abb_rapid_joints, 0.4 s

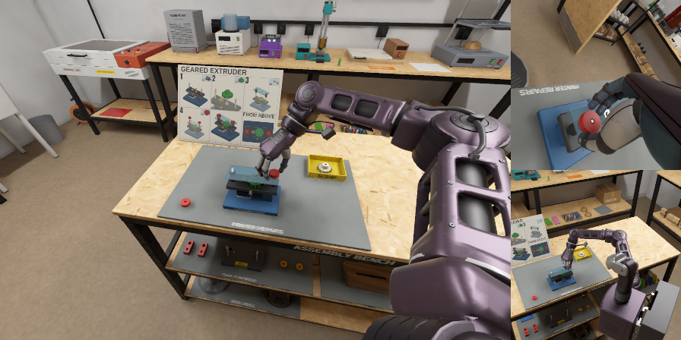R joints 106 61 -107 87 133 -75 -74, 472 -240 129, 0 0 -100, -7 100 0, 32, tips 12 17 104, 20 61 105, 5 62 105, -9 33 55, -18 33 50. Torso joints 604. Base. Head -24 42. Camera 128 -36 492, 68 -30 -67, -40 -92 0
MoveAbsJ [105.7,60.9,-106.6,86.9,133.2,-75.4,-74.5], vmax, fine, tool0;
g_MoveTo 31.7;
Set_thumb [12.0,17.3,104.1];
Set_index [19.9,61.4,105.1];
Set_middle [4.9,61.9,105.0];
Set_ring [-8.6,33.5,55.1];
Set_little [-18.0,33.1,49.9];
Set_torso [604.1];
Set_base [0.0,0.0,0.0];
Set_head [-23.7,41.7];

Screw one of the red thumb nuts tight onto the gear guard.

MoveAbsJ [111.1,55.0,-117.2,80.7,140.9,-81.0,-90.5], vmax, fine, tool0;
g_MoveTo 23.1;
Set_thumb [13.0,21.3,104.1];
Set_index [19.9,57.3,105.1];
Set_middle [4.9,57.9,105.0];
Set_ring [-8.8,33.6,55.2];
Set_little [-17.8,33.1,49.9];
Set_base [0.1,0.0,0.0];
Set_head [-23.5,41.8];
